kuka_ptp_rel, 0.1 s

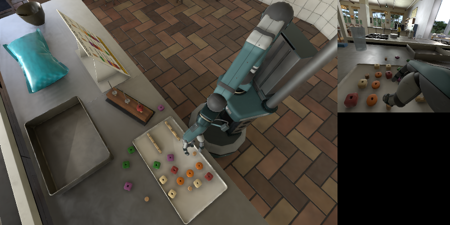R joints -37 -1 127 4 49, 447 338 86, 1 57 -82, 100 1 1, 25, tips 15 19 124, 15 74 126, 7 44 74. Torso joints 504. Camera 583 477 810, -9 -43 -90, -97 23 -1

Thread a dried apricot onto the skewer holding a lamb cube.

PTP_REL {A1 -1.54, A2 1.05, A3 0.58, A4 -2.07, A5 0.89}
GRIP(24.0)
